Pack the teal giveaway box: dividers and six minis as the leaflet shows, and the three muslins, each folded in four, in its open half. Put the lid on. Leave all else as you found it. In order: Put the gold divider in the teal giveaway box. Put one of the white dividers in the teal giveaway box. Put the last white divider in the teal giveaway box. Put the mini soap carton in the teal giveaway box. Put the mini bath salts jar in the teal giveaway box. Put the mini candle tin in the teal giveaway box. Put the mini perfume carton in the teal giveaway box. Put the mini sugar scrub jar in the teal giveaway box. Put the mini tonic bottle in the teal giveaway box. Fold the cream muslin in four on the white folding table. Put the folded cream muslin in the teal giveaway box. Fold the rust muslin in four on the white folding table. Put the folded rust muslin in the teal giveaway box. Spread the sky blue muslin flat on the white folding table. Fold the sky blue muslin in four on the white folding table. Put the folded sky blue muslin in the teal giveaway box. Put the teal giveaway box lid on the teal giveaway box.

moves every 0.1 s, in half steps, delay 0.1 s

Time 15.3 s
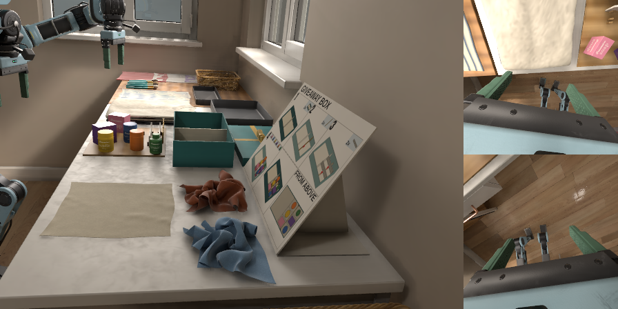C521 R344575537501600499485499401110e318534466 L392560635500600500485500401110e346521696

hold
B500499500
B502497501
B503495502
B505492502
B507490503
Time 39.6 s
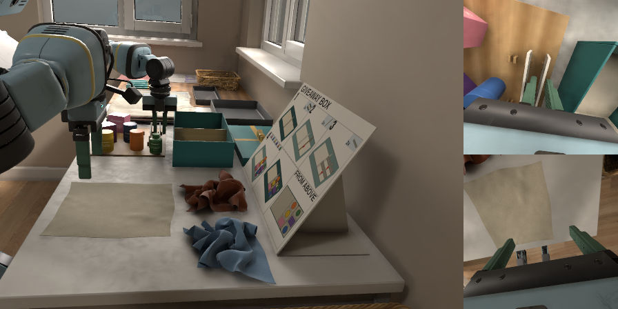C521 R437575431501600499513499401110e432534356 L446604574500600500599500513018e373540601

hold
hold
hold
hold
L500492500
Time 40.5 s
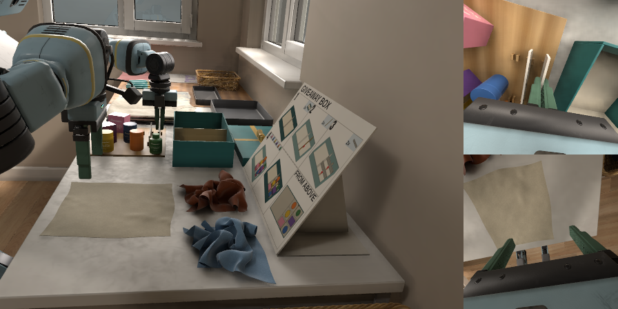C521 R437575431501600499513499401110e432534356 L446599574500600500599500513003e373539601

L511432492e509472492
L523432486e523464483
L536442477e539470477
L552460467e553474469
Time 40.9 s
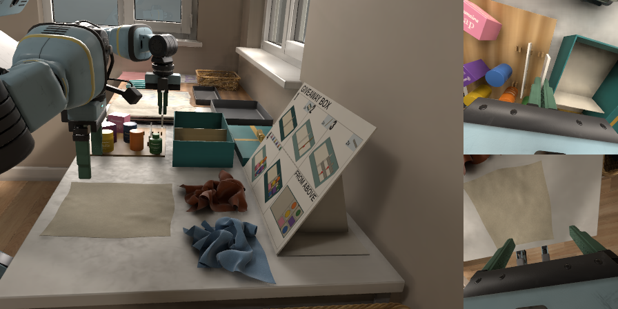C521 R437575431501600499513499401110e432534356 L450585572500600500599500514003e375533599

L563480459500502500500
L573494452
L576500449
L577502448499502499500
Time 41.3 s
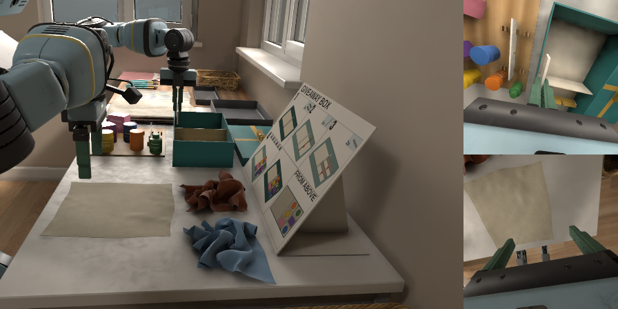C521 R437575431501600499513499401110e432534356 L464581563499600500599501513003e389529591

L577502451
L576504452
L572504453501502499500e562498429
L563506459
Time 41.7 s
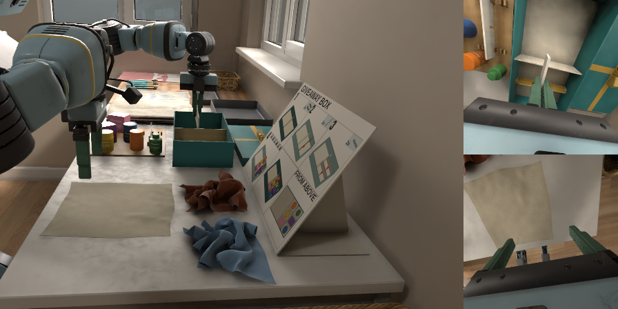C521 R437575431501600499513499401110e432534356 L480581552499600499599501512003e404529578

L553508466
L539510477
L524506488
L510502496
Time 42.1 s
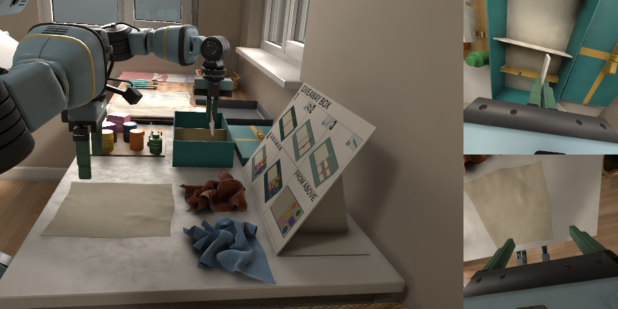C521 R437576431501600499513499401110e432534356 L490583546500600500599500511003e414531565

hold
hold
hold
L499504501
L497506503500498500500
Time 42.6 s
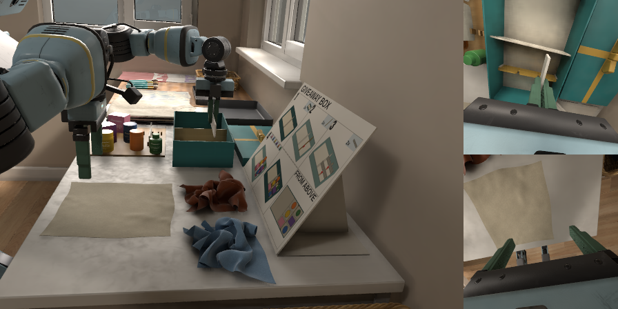C521 R437575431501600499513499401110e432534356 L491583545500600500599500511003e415531564

L497508503
L499508501
hold
hold
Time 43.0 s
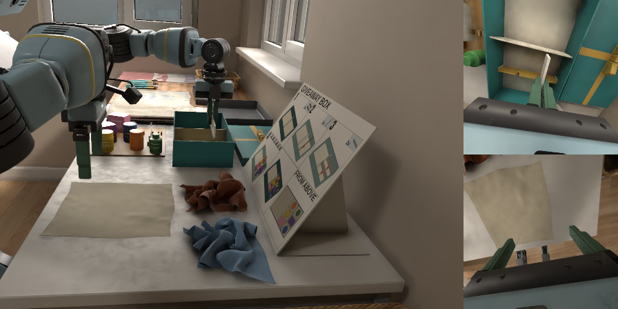C521 R437575431501600499513499401110e432534356 L490584546500600500599500512003e415532564

hold
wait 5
L500504500
L499506499
L499508499
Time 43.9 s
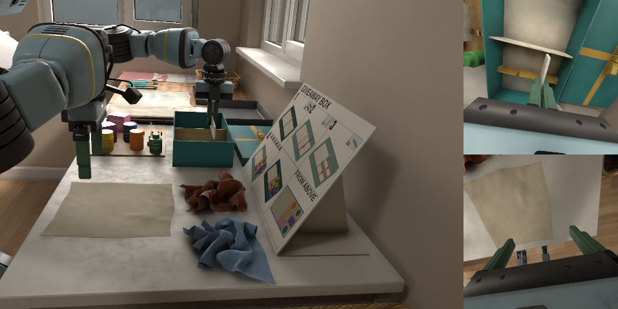C521 R437575431501600499513499401110e432534356 L490585546500600500599500512003e415532565

L500508500
L499510501
L500512500
L500512500
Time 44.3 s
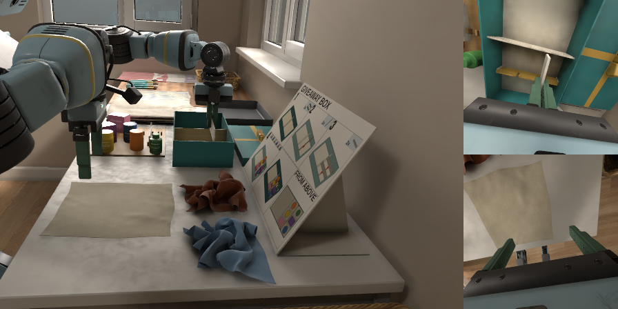C521 R437575431501600499513499401110e432534356 L490587546500600500599500512003e415533565

L500512500
L500512500
L501514501
L501514501
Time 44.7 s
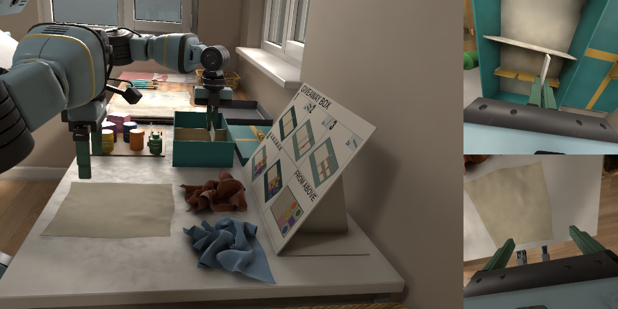C521 R437575431501600499513499401110e432534356 L490590546500600500599500512003e415534565

L500516500
L500514500
L500512500
L500508500
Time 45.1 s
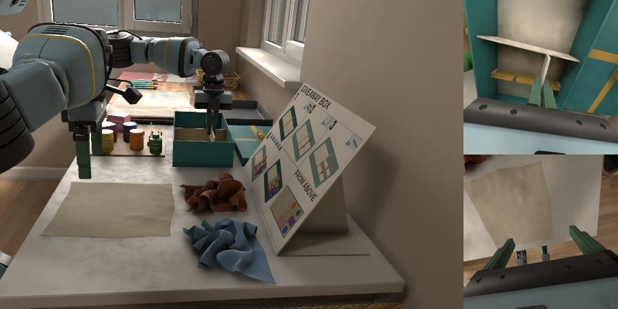C521 R437575431501600499513499401110e432534356 L490593546500600500599500512003e415536566

hold
hold
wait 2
L500506500
L500512500
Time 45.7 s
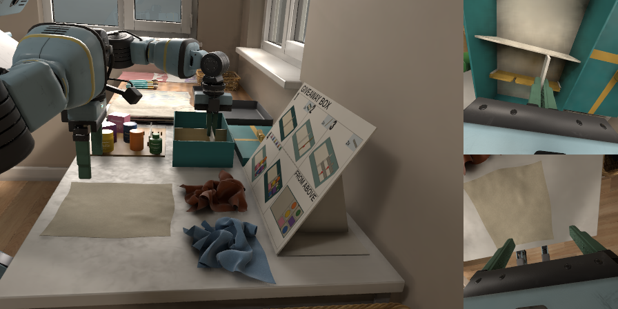C521 R437575431501600499513499401110e432534356 L490594546500600500599500512003e415536566

L500516500
L500516500
L499514501
L499514501
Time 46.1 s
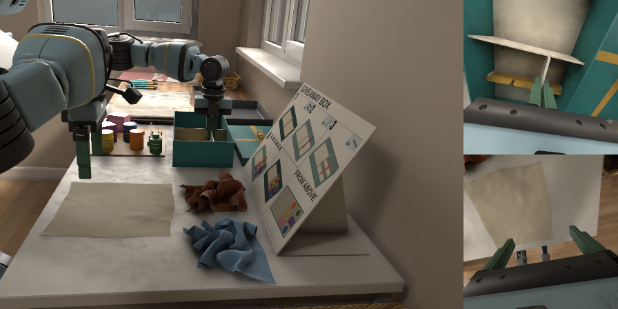C521 R437575431501600499513499401110e432534356 L490597546500600500599500512003e415538566

L500512500e501500499
L500512500e501500499
L501510499
L499512499
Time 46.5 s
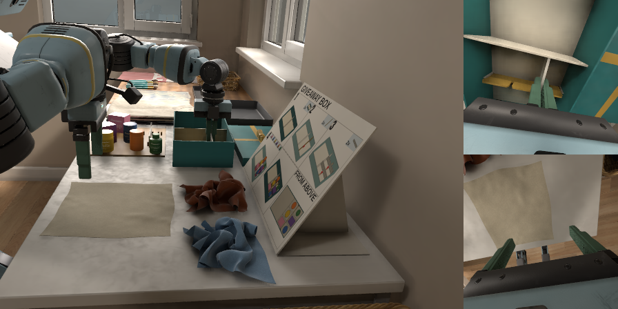C521 R437575431501600499513499401110e432534356 L490600546500600500599500512003e415538566

L500510500
L500510500
L500506500
hold
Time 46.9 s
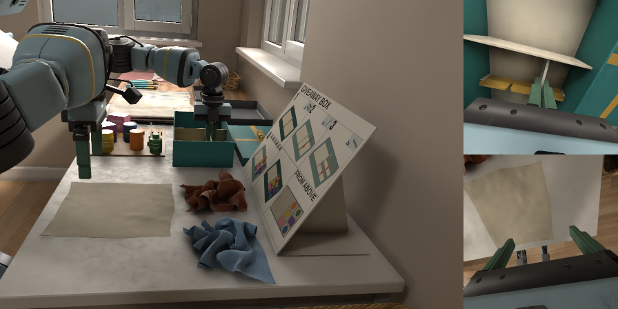C521 R437575431501600499513499401110e432534356 L490602546500600500599500512003e415539566

hold
L500504500
L500510500
L500512500
L500510500
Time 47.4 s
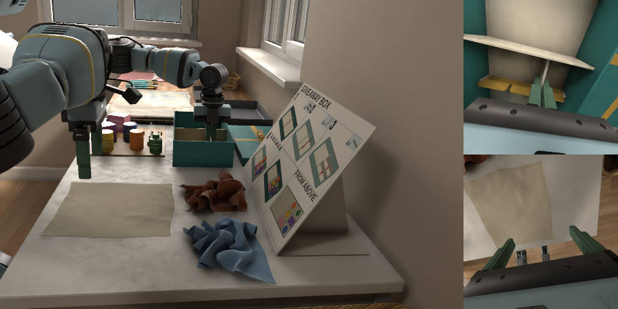C521 R437575431501600499513499401110e432534356 L490603546500600500599500512003e415540566

L500508500
L500506500
hold
hold
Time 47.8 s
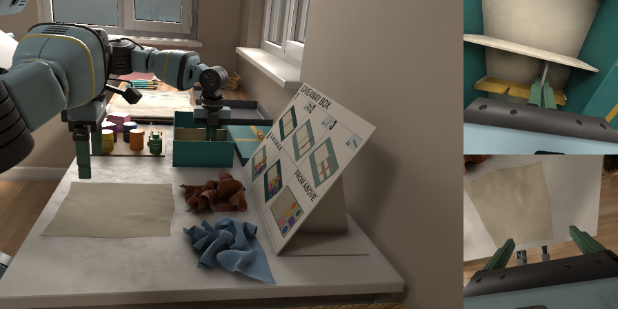C521 R437575431501600499513499401110e432534356 L490605546500600500599500512003e416541566

hold
L500502500500500500513
hold
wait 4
L500490500
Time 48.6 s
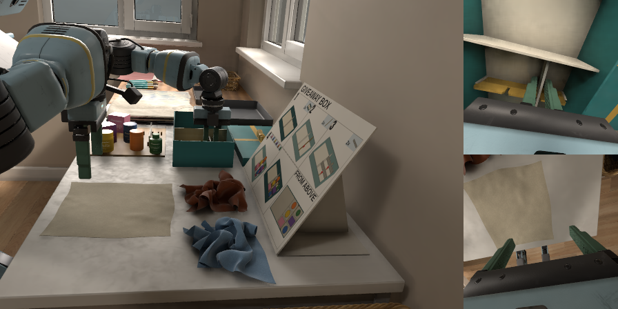C521 R437575431501600499513499401110e432534356 L490605546500600500599500512016e416541566

L500480500
L500462500
L499448501
L493438504e490466507
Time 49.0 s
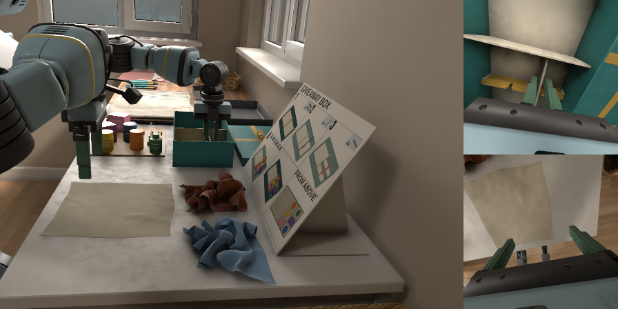C521 R437575431501600499513499401110e432534356 L490601546500600500599500512016e415539566

L484436507e486462511
L469442516e474464528
L454454525
L440470533
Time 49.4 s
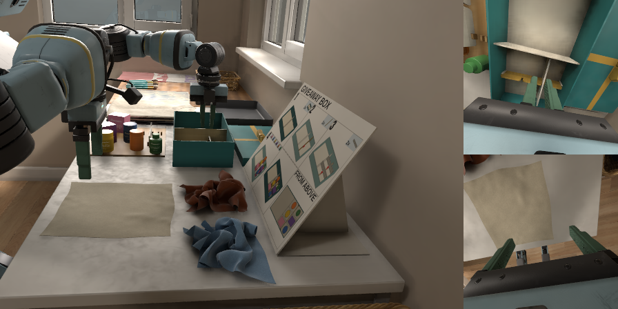C521 R437576431501600499513499401110e432534356 L485587548500600500599500512016e412532569

L433486537
L427496540499498501500
L426500541
L424500542e430498557
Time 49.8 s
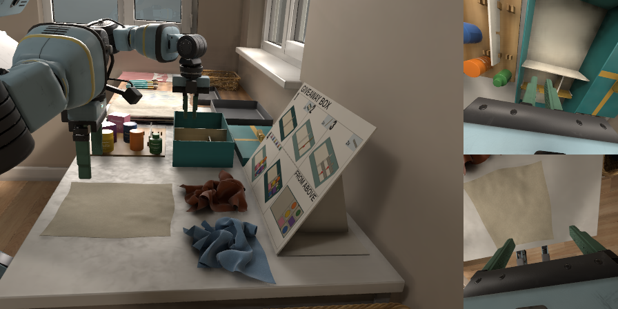C521 R437575431501600499513499401110e432534356 L471584556500600500599500513016e399530583

L423500541
L424500540500498500500
L427504540500498500503
L433512537
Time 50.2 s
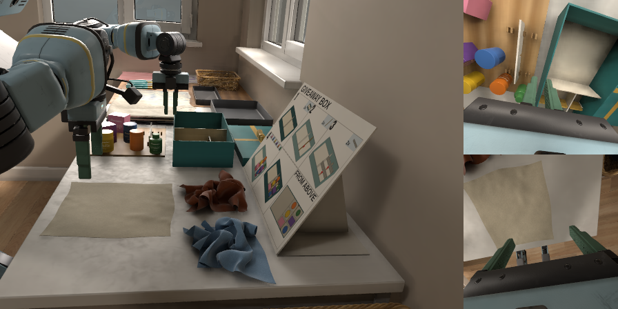C521 R437575431501600499513499401110e432534356 L454584565501600500599499513018e384531594

L440520533
L449528527
L459536520
L471540514
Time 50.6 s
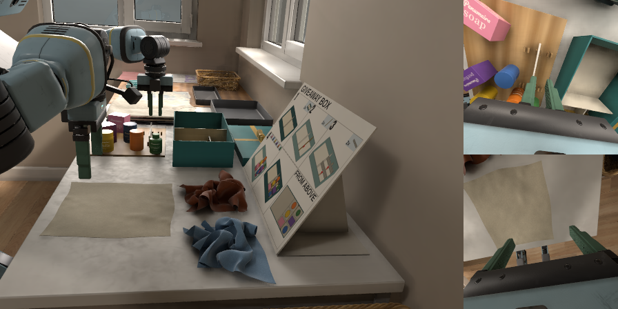C521 R437575431501600499513499401110e432534356 L442588571501600500599499514019e371536601

L483540508
L491540505
L497538503e500504500
L500536500
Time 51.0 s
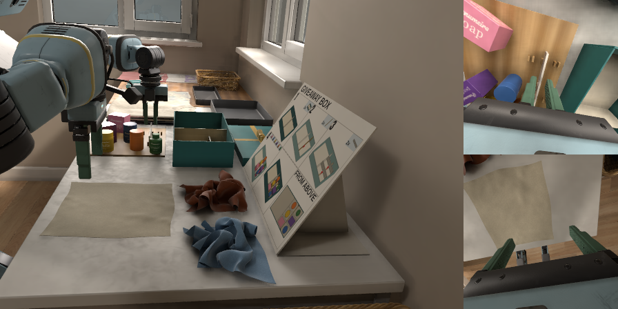C521 R437575431501600499513499401110e432534356 L438597573501600500599499514019e366540603

L501532499
L500526500
L500516500
L500508500
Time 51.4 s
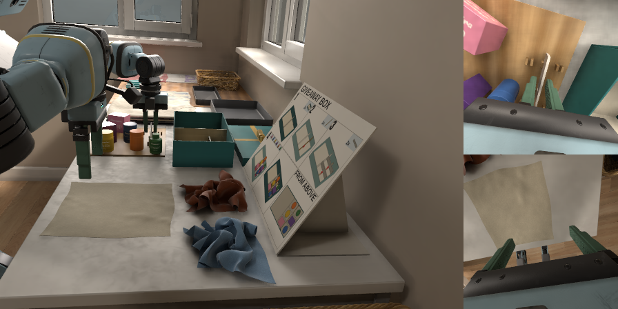C521 R437575431501600499513499401110e432534356 L439603573500600500599500513019e367541603

hold
hold
hold
L500500500500500500481
hold
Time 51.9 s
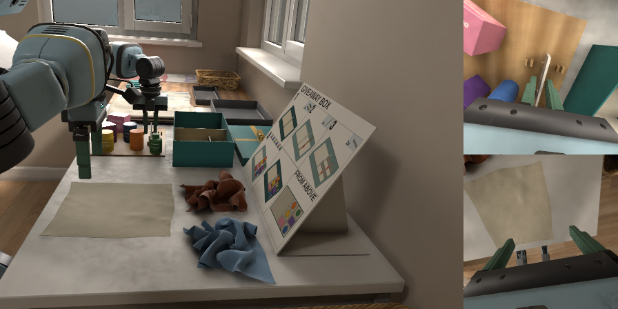C521 R437575431501600499513499401110e432534356 L439604573501600500599499513019e367541603

hold
hold
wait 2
L500492500
L500482500
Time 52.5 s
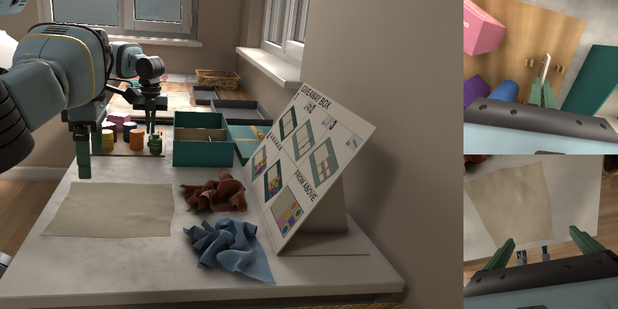C521 R437575431501600499513499401110e432534356 L439604573500600500599500514003e367541603

L500468500
L501454499
L506440497
L510434493
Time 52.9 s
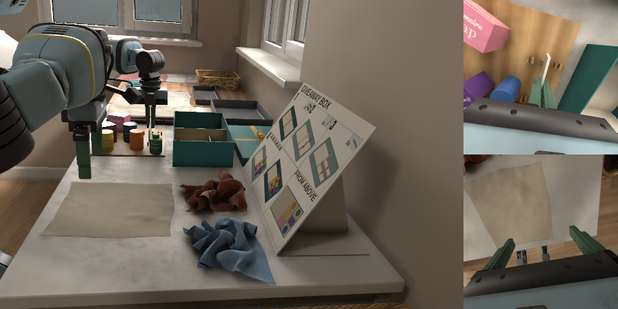C521 R437575431501600499513499401110e432534356 L439598573501600500599499514003e366540603

L520434486
L530440479
L543456467
L553474457
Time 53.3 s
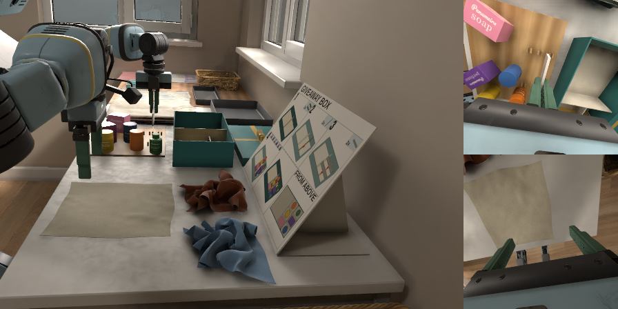C521 R437575431501600499513499401110e432534356 L442585571501600500599499514003e371535601

L563490450500502500500
L568500446
L569502445
L569502445500502500500
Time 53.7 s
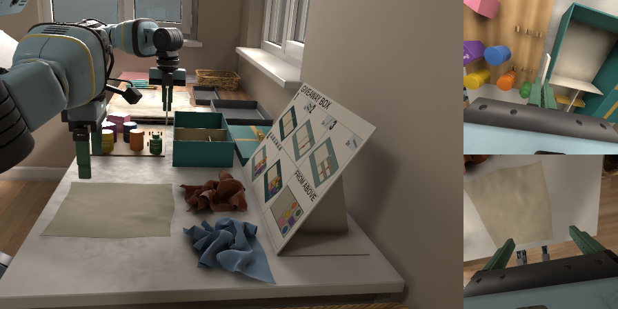C521 R437575431501600499513499401110e432534356 L454580562500600500599500513003e385531593

L566504448
L562508452
L550512460
L537514470
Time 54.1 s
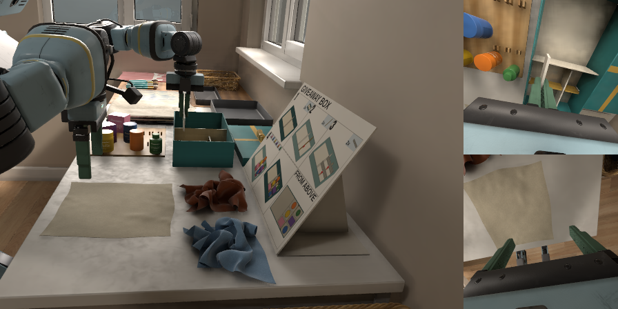C521 R437575431501600499513499401110e432534356 L470582549499600500599501512003e400530583

L524514482
L513510490
L504506496
hold
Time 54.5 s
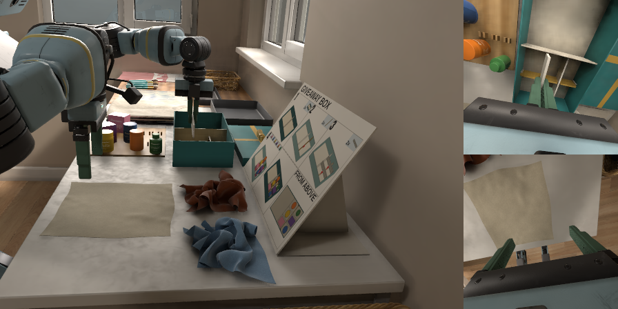C521 R437575431501600499513499401110e432534356 L476584544500600500599500512003e405532577

hold
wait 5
L501500501
L500502503
L500504503e496494501
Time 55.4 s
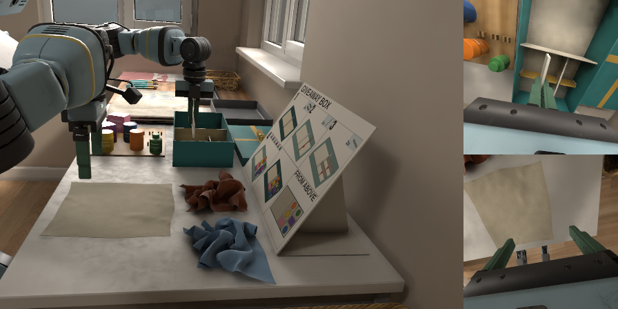C521 R437575431501600499513499401110e432534356 L476585544500600500599500512003e405532577

L500504500
L501506499
L500510500
L499510501
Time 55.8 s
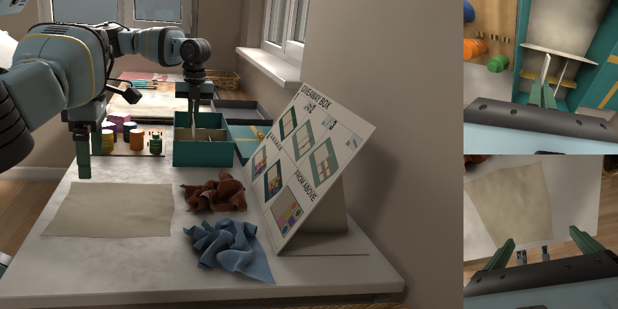C521 R437575431501600499513499401110e432534356 L476586544500600500599500512003e405531577

L500510500
L500512500
L500512500
L500512500
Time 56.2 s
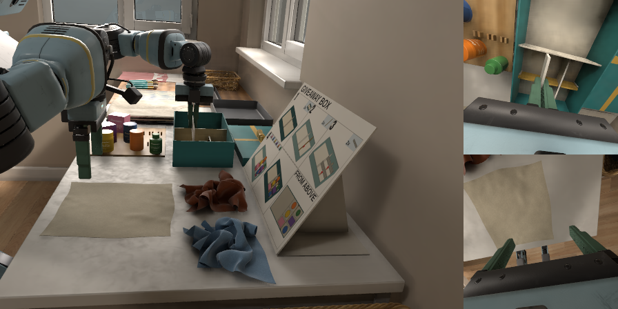C521 R437575431501600499513499401110e432534356 L476588544500600500599500512003e405532578

L500514500
L500516500
L499518501
L499516501
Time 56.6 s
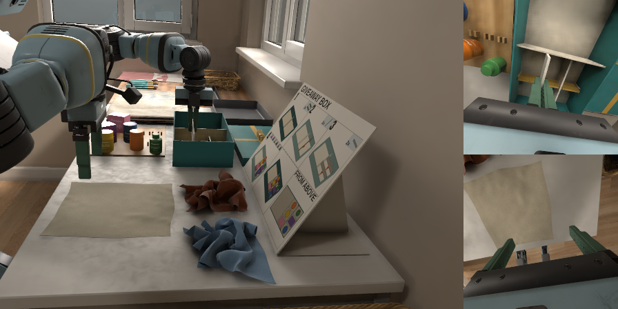C521 R437575431501600499513499401110e432534356 L476591544500600500599500512003e406534578

L500512500
hold
hold
L501500501
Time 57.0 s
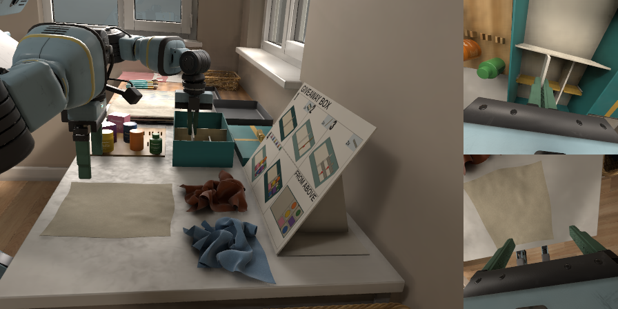C521 R437575431501600499513499401110e432534356 L476593545500600500599500512003e406535578

hold
L500502500
L500508500
L500514500
L500516500
L500516500
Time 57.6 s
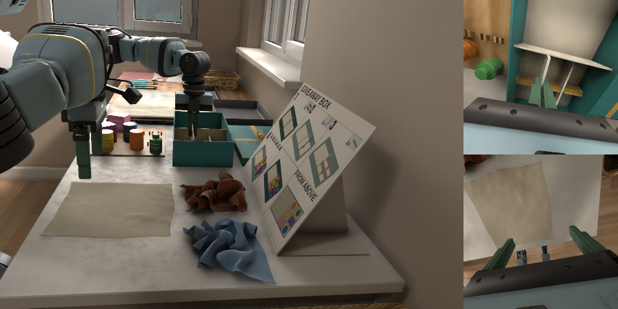C521 R437575431501600499513499401110e432534356 L476595545500600500599500512003e406536578

L500514500
L500514500
L500512500
L500512500
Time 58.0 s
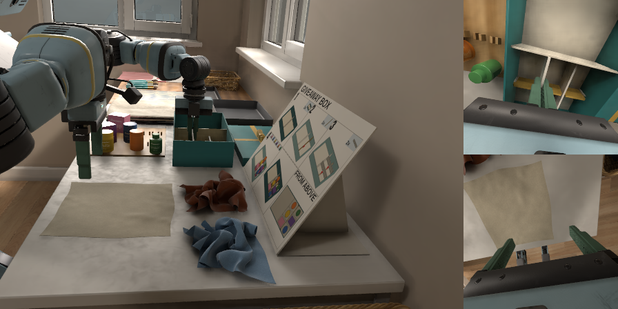C521 R437575431501600499513499401110e432534356 L476598545500600500599500512003e406537578

L500512500
L500510500
L500510500
L500510500
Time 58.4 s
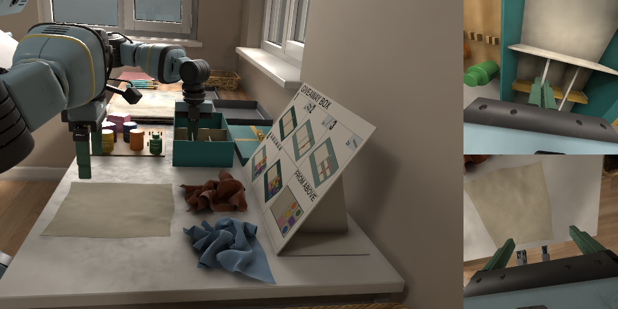C521 R437575431501600499513499401110e432534356 L476601545500600500599500512003e406538578

hold
hold
hold
L500504500
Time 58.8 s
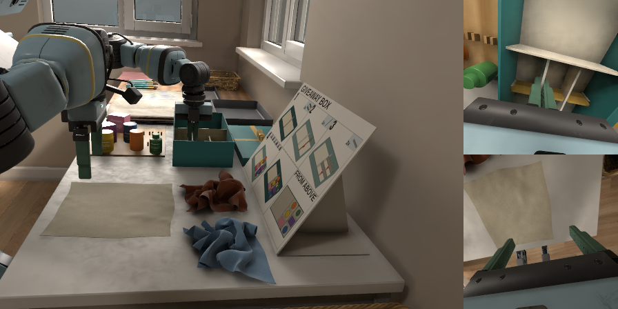C521 R437575431501600499513499401110e432534356 L476602545500600500599500512003e406539578

L500510500
L500512500
L500510500e503496497
L499508499
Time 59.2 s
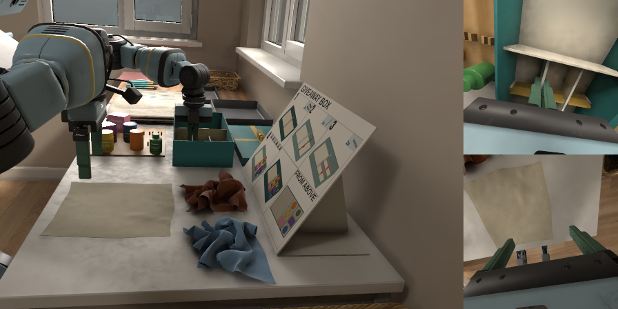C521 R437575431501600499513499401110e432534356 L476604545500600500599500512003e406540578

L500508500
hold
hold
hold
L500502500500500500513
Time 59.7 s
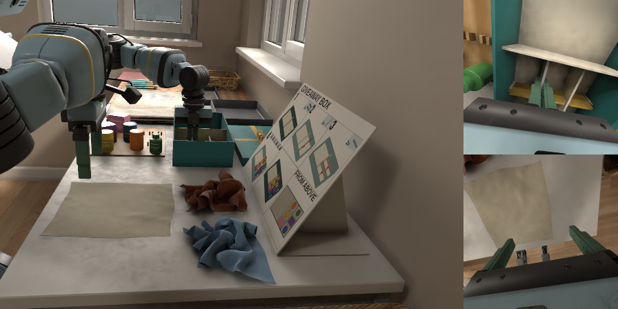C521 R437575431501600499513499401110e432534356 L476605544500600500599500512003e406539578

hold
L500500500
hold
hold
hold
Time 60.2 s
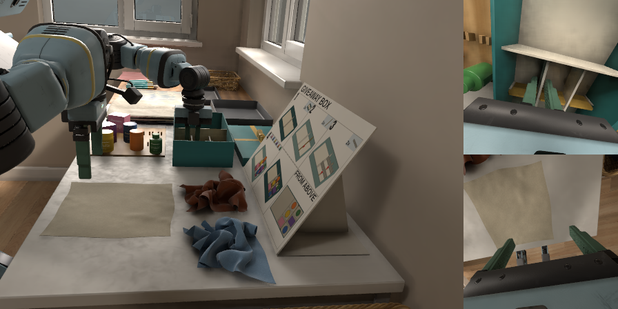C521 R437575431501600499513499401110e432534356 L476605544500600500599500512016e406539578

hold
L500492500
L500480500
L500462500
L499448501
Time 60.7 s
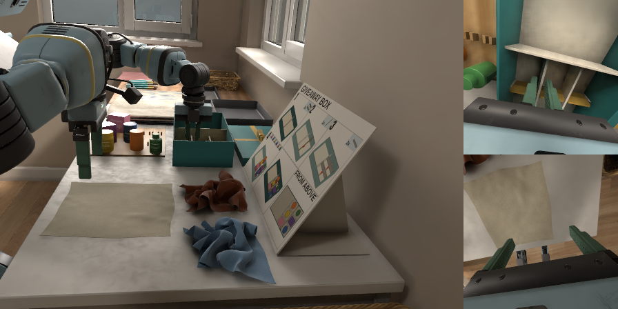C521 R437575431501600499513499401110e432534356 L476602544500600500599500512016e406539578

L493438504
L484436510500500500503
L470442518500502500500
L456452526500504500511e463474530
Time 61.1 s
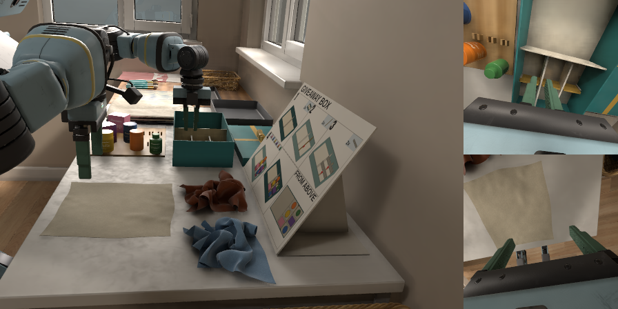C521 R437575431501600499513499401110e432534356 L474590545500600500599500512017e404534580

L444466534500508500500
L436480540500512500509
L430492545500514500500
L427500548500516500509
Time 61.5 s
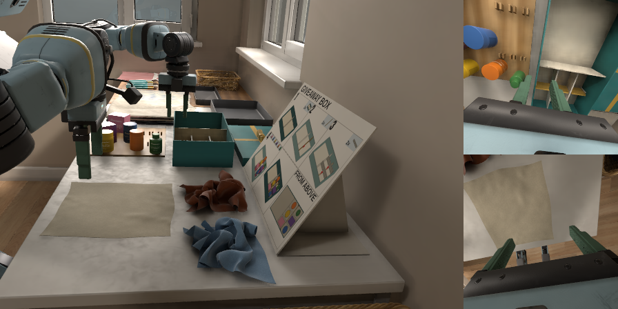C521 R437575431501600499513499401110e432534356 L461582553501600500600499505037e393531588

L427502548500516503500
L428500547500516503509
L428500547500516500500e424516537
L426500547500514500509e423516532
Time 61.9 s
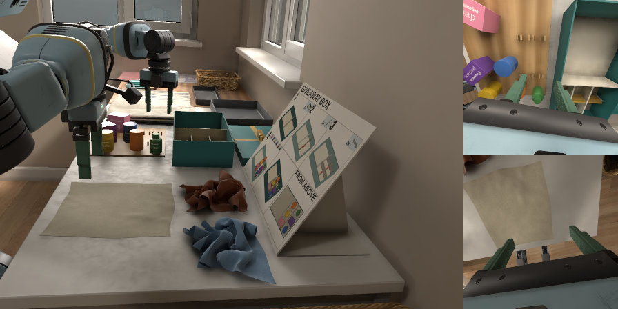C521 R437575431501600499513499401110e432534356 L447582562500600500600500494055e378534598

L426500547500514500500e422520528
L427502548499516501509
L428502547499516501500
L428502547501514501505
